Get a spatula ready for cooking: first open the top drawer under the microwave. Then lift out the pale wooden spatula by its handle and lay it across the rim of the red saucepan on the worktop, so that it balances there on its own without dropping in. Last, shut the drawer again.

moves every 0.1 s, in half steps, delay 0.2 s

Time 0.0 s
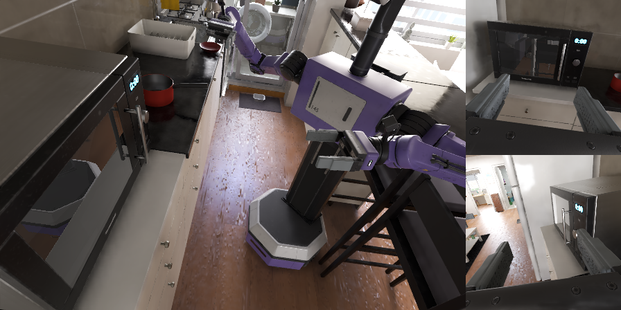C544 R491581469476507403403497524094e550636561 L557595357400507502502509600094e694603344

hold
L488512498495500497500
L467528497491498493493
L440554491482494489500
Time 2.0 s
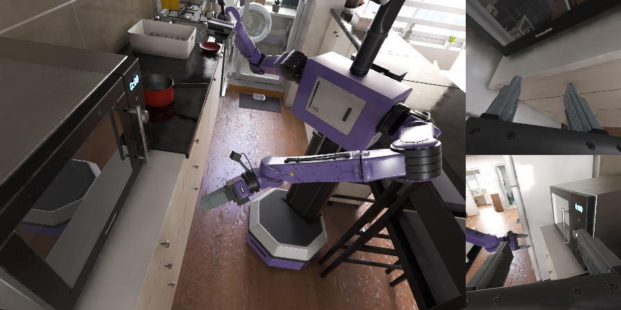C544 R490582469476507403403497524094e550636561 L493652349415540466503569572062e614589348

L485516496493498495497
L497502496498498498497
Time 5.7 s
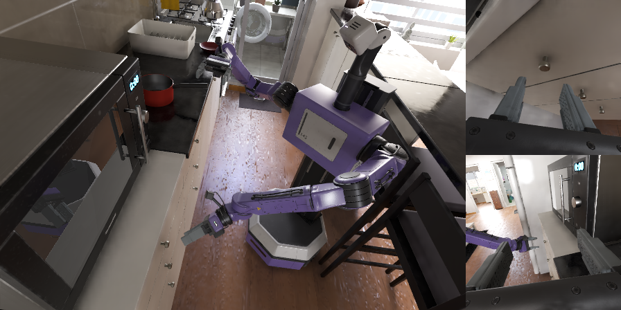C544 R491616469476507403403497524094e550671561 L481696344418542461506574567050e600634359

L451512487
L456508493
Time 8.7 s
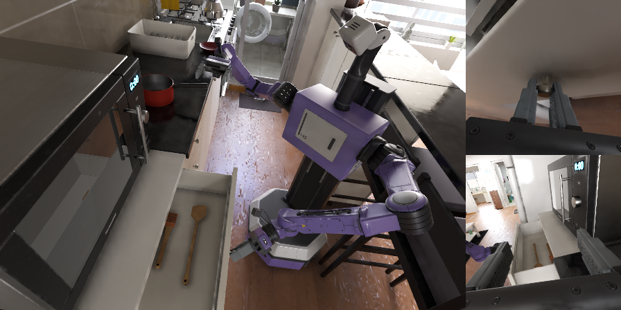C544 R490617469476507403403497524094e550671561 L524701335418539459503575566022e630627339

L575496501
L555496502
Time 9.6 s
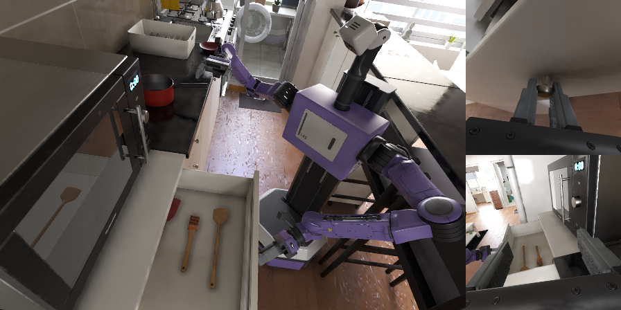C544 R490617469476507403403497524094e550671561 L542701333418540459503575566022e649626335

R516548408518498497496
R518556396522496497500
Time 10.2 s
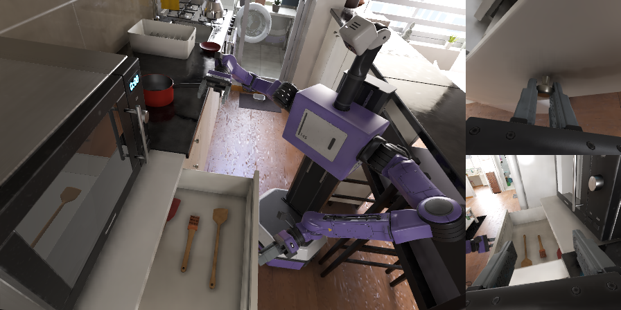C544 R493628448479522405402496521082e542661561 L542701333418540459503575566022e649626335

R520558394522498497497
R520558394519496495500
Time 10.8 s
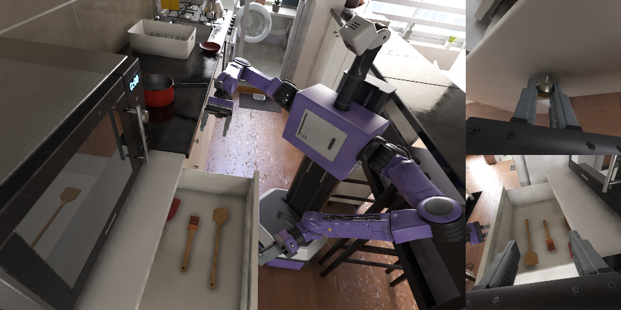C544 R498644418484541410401497516072e523638548 L542701333418540459503575566022e649626335

R518556394522496497497e455438375
R518556394522496497500e462452370
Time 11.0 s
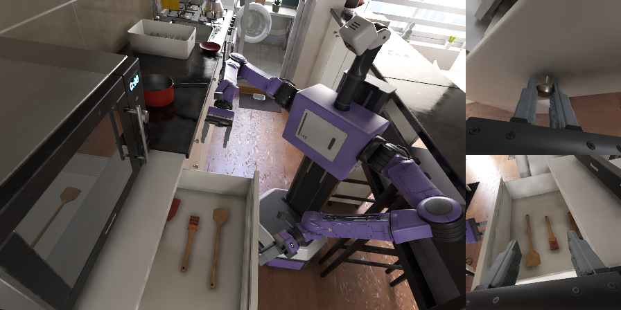C544 R499649408485548413401497515068e517630539 L542701333418540459503575566022e649626335

R520556394520496497496
R518556394520498497500
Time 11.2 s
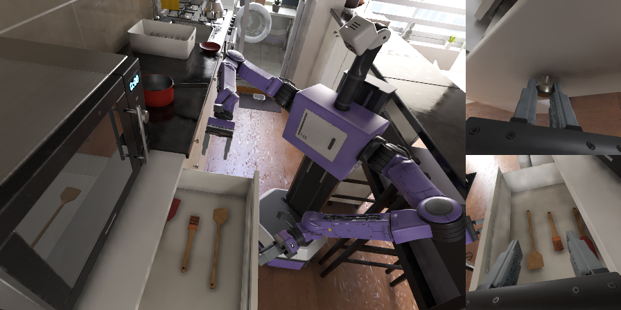C544 R501654398487554417401497514065e512624528 L543701333418540459503575566022e649626335

R518554394520498497497
R518554394522498497500
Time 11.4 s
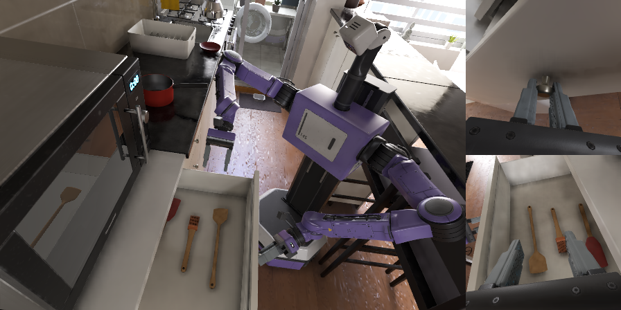C544 R502660389489560421401497512061e509620516 L543701333418540459503575566022e649626335

R518554394522498497497
R518554394522498497500
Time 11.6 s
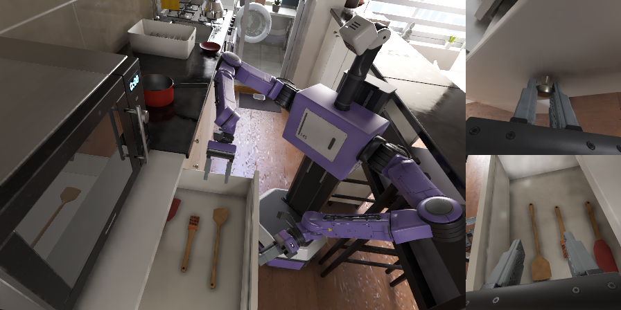C544 R504665379490565424401498511058e508618504 L543701333418540459503575566022e649626335

R518554394520496497496
R518552396520496497500
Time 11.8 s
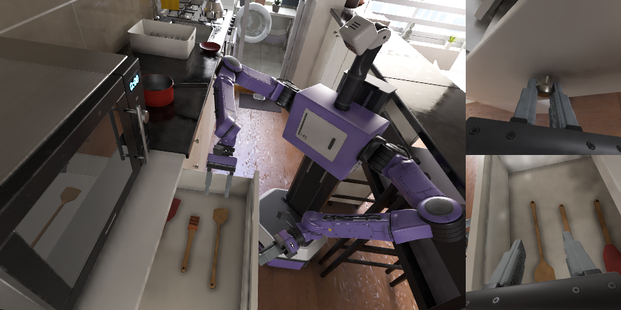C544 R505670369491570429401498510055e508618491 L543701333418540459503575566022e649626335

R517548402518498497500
R514538419514498498500
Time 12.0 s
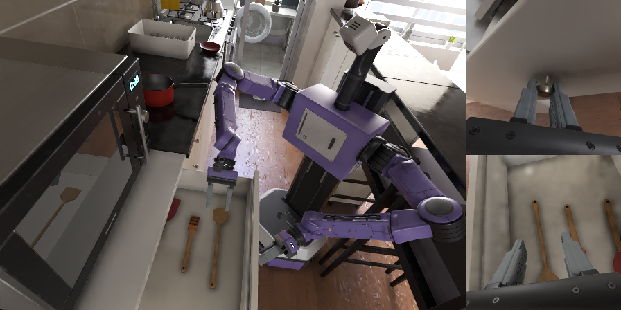C544 R507675360493575434400499509051e510619479 L543701333418540459503575566022e649626335

R509526442510498498500
R503514469
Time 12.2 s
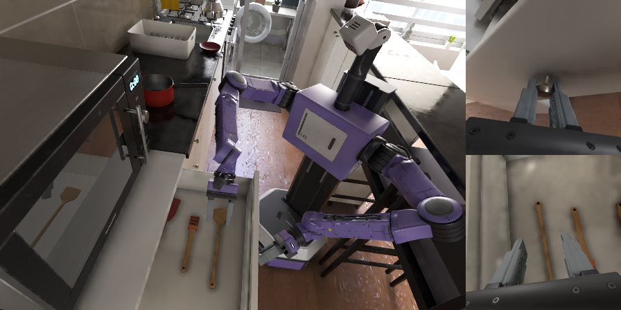C544 R508680351495579439400500508051e514623467 L543701333418540459503575566022e649626335

hold
R500498498
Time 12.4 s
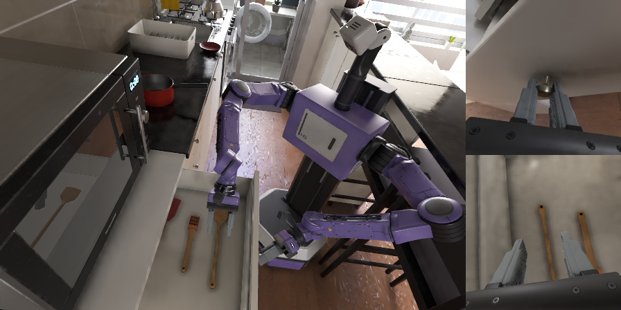C544 R509683344496581442400500507051e518626460 L543701333418540459503575566022e649626335

hold
hold
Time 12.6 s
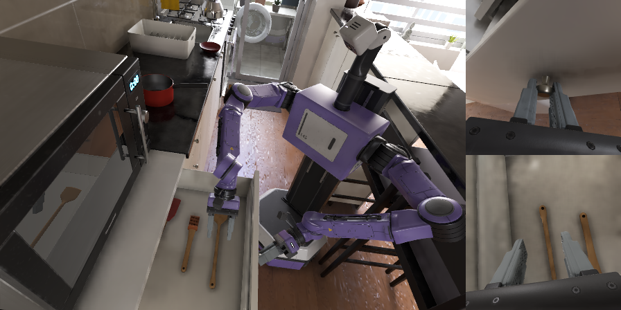C544 R509684343496582443400500507051e519627457 L543701333418540459503575566022e649626335

hold
hold
hold
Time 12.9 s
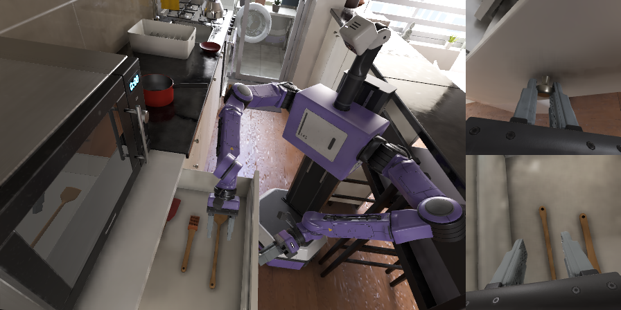C544 R509684343496582443400500507051e519627457 L543701333418540459503575566022e649626335

R501498504
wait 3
R499522496500500500497
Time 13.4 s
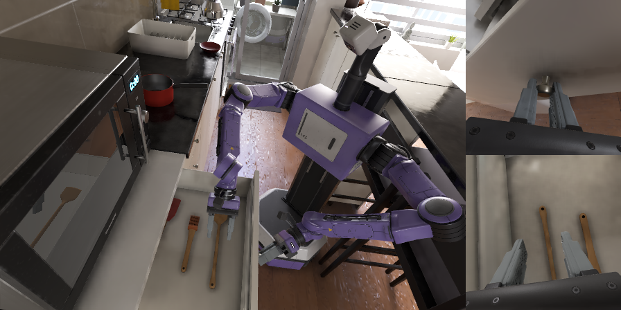C544 R510684343496582443400500507051e519627458 L543701333418540459503575566022e649626335

R499548492500500500495
R500580488
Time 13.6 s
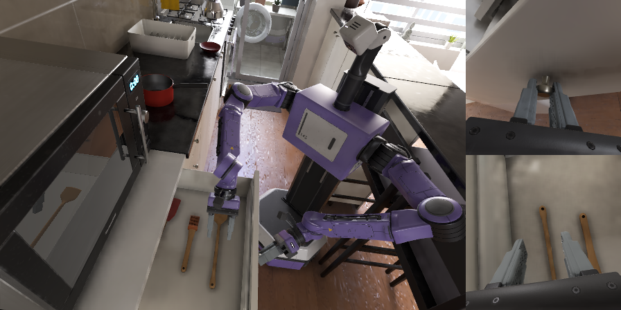C544 R510684343496582443400500507051e519627458 L543701333418540459503575566022e649626335

R500592486
R498588488
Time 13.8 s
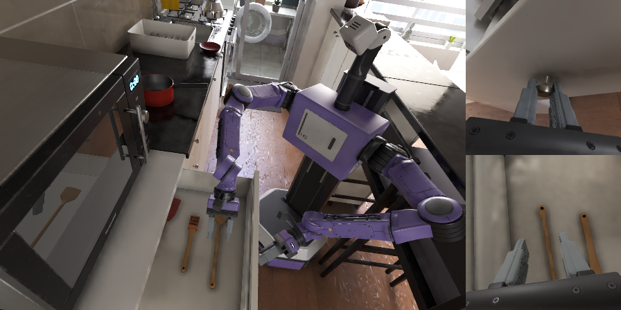C544 R509687342496582443400500507046e519629457 L543701333418540459503575566022e649626335

R498572490
R499558494500502500500
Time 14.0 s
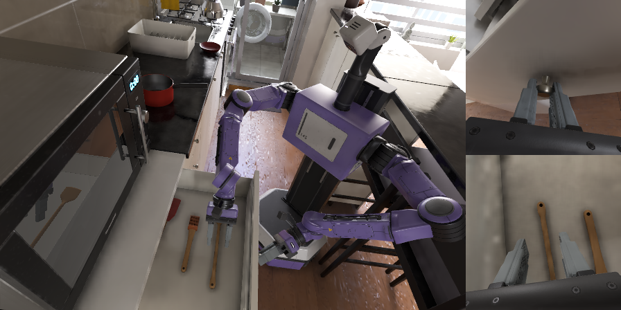C544 R509695341496582443400500507046e520634454 L543701333418540459503575566022e649626335

R501552494
R499548496
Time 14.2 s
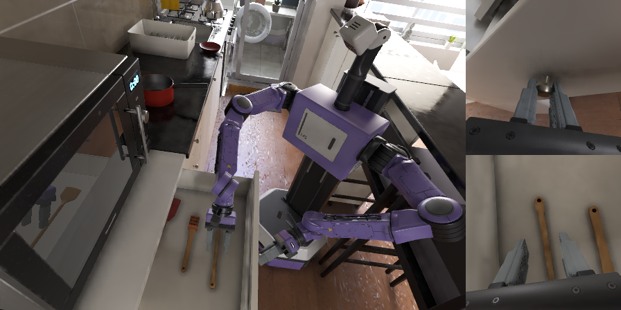C544 R509703340496582443400500507046e521638453 L543701333418540459503575566022e649626335

R499542496
R500526498
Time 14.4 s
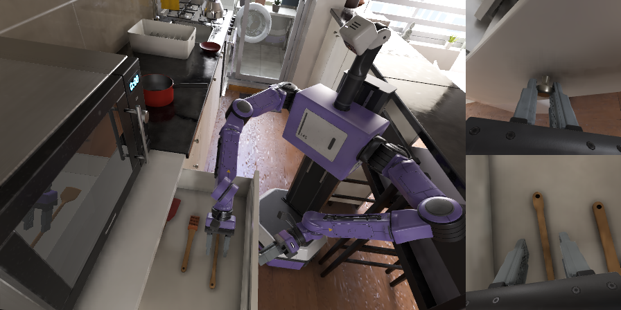C544 R509708339496582443400500507046e522641451 L543701333418540459503575566022e649626335

hold
hold
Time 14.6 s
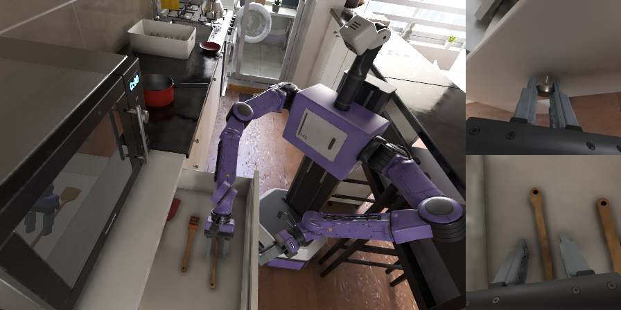C544 R509712339496582443400500507046e523644450 L543701333418540459503575566022e649626335

hold
R500500502500500500460
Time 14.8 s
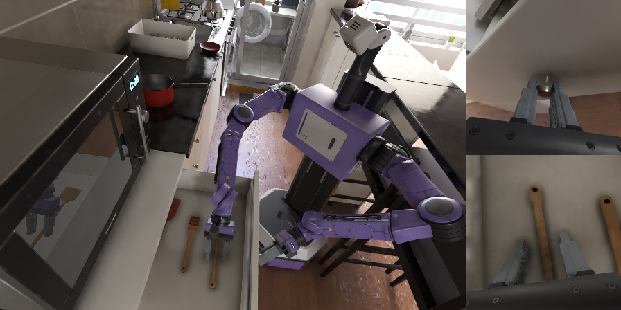C544 R509713338496582443400500507046e523645450 L543701333418540459503575566022e649626335

R500500502500500500460
R500500502500500500462
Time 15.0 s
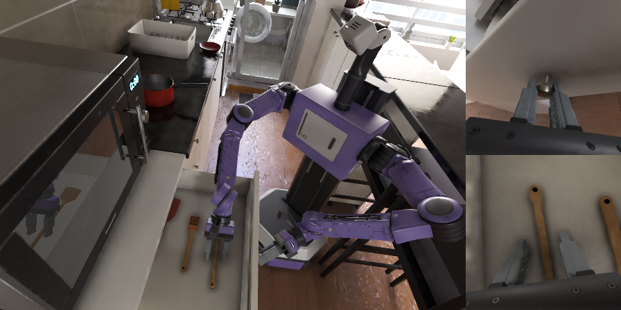C544 R509713338496582443400500507046e523645450 L543701333418540459503575566022e649626335

hold
hold
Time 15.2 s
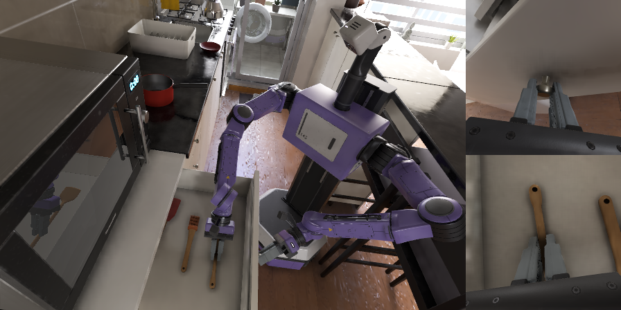C544 R509713338496582443400500507011e523645450 L543701333418540459503575566022e649626335

hold
R500488500
R500466500
R500432500
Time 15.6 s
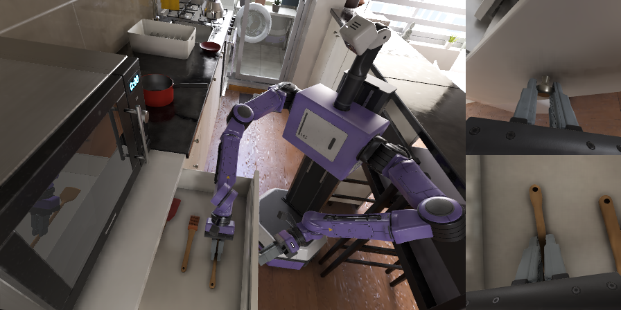C544 R509713338496582443400500507011e523645450 L543701333418540459503575566022e649626335

R500402502
R501380504
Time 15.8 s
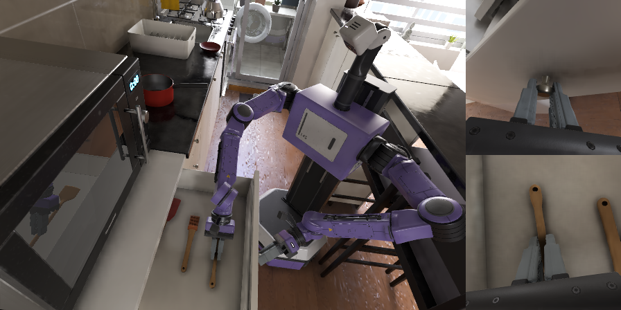C544 R509710338496582443400500508011e523644450 L543701333418540459503575566022e649626335

R501372506
R497370517
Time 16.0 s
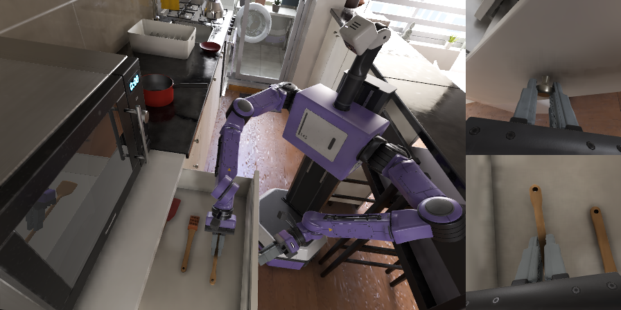C544 R509701338495582443400500508011e522639451 L543701334418540459503575566022e649626335

R496372529
R493378550
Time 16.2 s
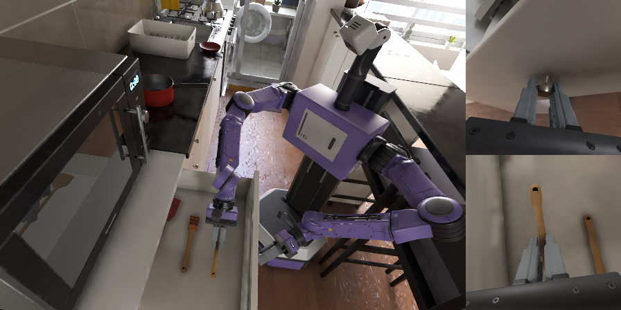C544 R509686339495582443400500508011e521630454 L543701334418540459503575566022e649626335

R490386566e478428566
R487400585e474432583
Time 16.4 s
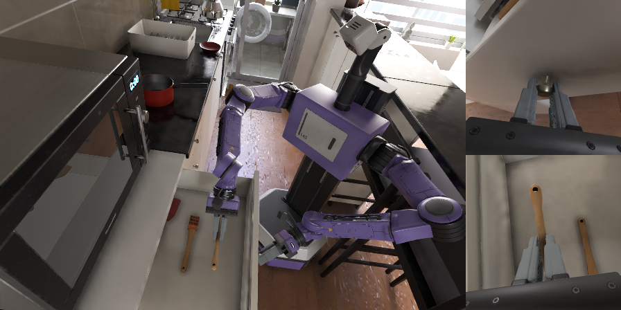C544 R508678342495582443400500508011e520627455 L543701334418540459503575566022e649626335

R485414599
R484426610
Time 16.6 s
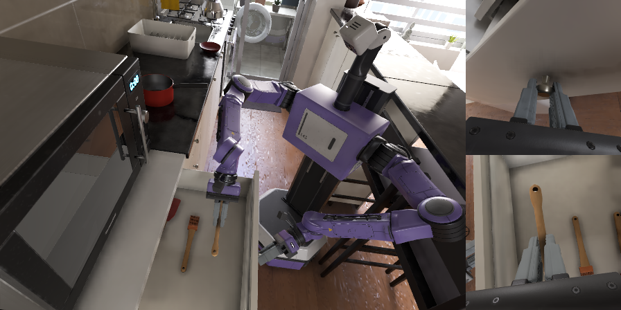C544 R508668348495582443400500508011e518621461 L543701334418540459503575566022e649626335

R483432614
R483434616 L501498504
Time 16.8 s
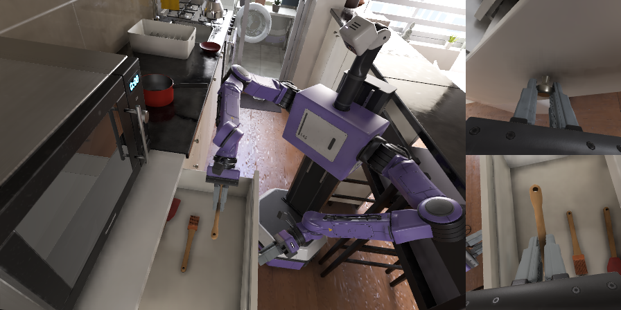C544 R506660357495582442400499508011e516615470 L543701334418540459503575566022e649626335

R483434616
R483436616
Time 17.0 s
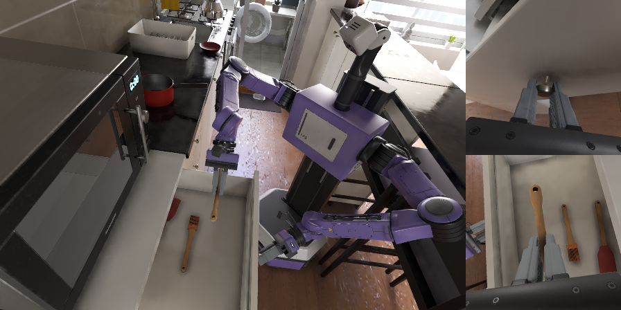C544 R505654367495582442400500508011e514612480 L543701334418540459503575566022e649626335

R481436616
R479438616
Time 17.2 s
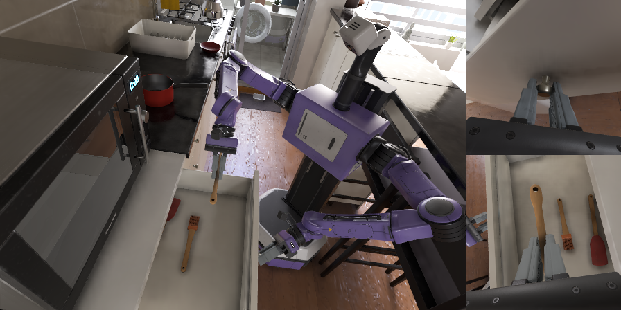C544 R504648377495582442400500508011e512609490 L543701334418540459503575566022e649626335

R477440617
R474444617
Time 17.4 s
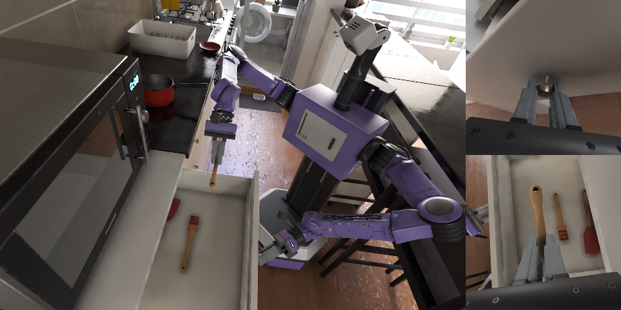C544 R502643387495582442400500508011e512608500 L543701334418540459503575566022e649626335

R468446618
R460452620
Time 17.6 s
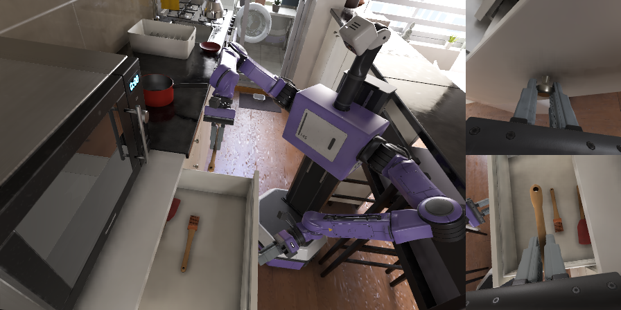C544 R500637397495582442400500508011e513608509 L543701334418540459503575566022e649626335

R453456618
R447462617502502500500
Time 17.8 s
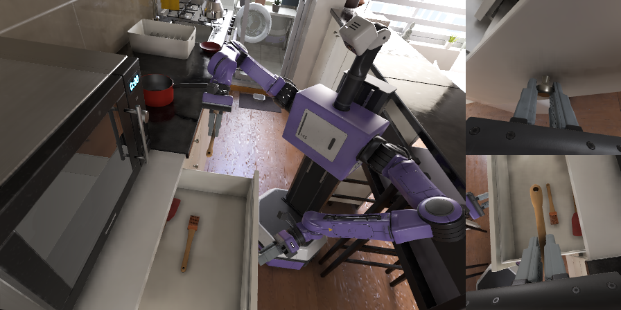C544 R497632408495582442400500508011e514610517 L543701334418539459503575566022e649626335

R441468616502506500500
R435474615502514500500
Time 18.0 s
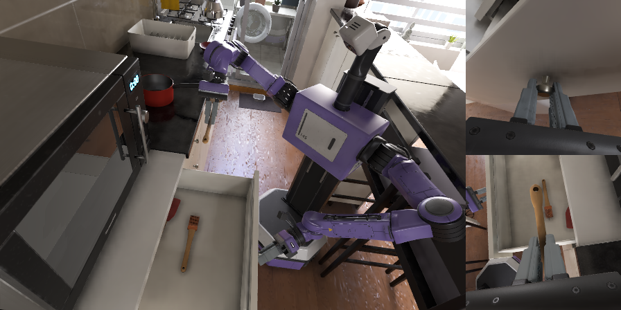C544 R493629418496582442400500507011e516612525 L543701334418540459503575566022e649626335

R426480613502522500500
R420486609502528500500
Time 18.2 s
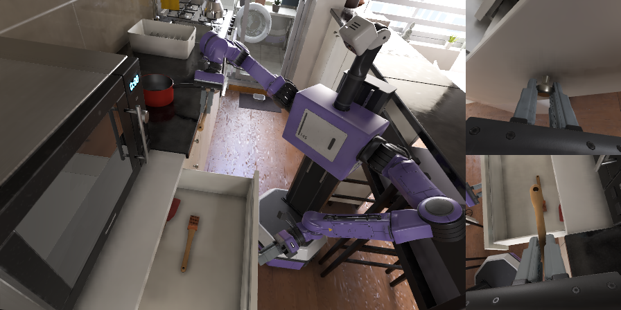C544 R488626428494582442400500509011e517615531 L543701334418540459503575566022e649626335

R415492608502530500500
R411498605502530500500
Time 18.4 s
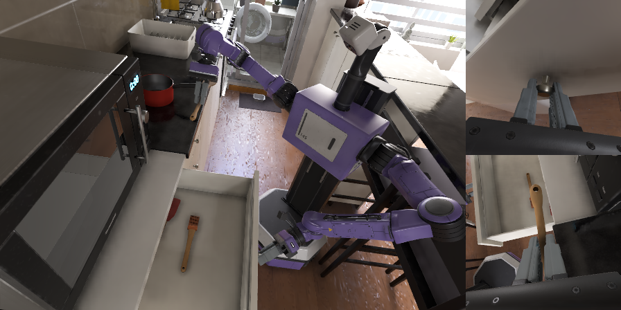C544 R482624438490582443401500516011e519618536 L543701334418540459503575566022e649626335

R407504603502530500500
R402508598502530500500
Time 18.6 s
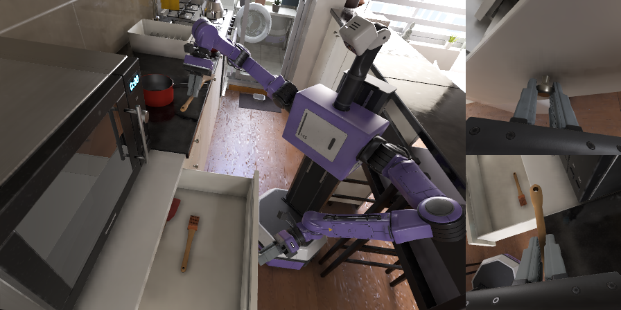C544 R475623448486582444403500525011e520620540 L543701334418540459503575566022e649626335

R399514596502530502500
R397516595502530502500
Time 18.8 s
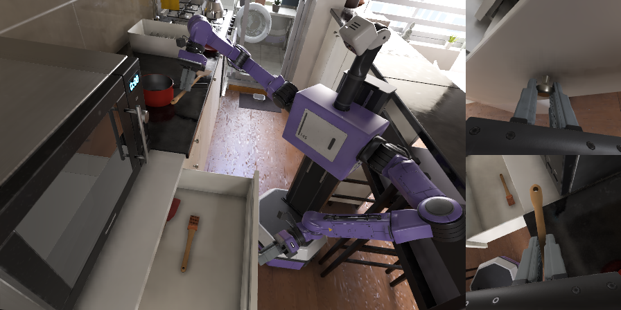C544 R466623457481582446406500534010e521623542 L543701334418540459503575566022e649626335

R397518595500530502500
R397516593500528502500
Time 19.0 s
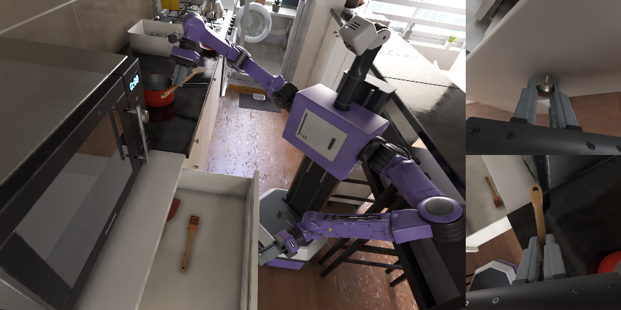C544 R458625465476582448409500542010e521624543 L543701334418539459503575566022e649626335

R397518593500528502500
R399518592502528500500
